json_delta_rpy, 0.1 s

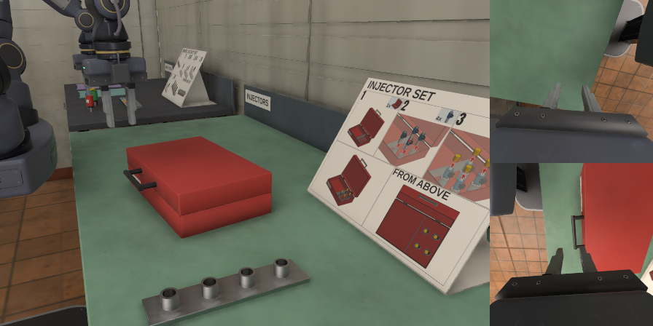R 321 -285 205, 0 0 -100, 99 13 0, 32. L 314 308 183, 0 0 -100, -99 -14 0, 41. Base. Camera 235 -1109 382, 38 87 -33, 91 -40 -1

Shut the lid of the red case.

{"done": true}
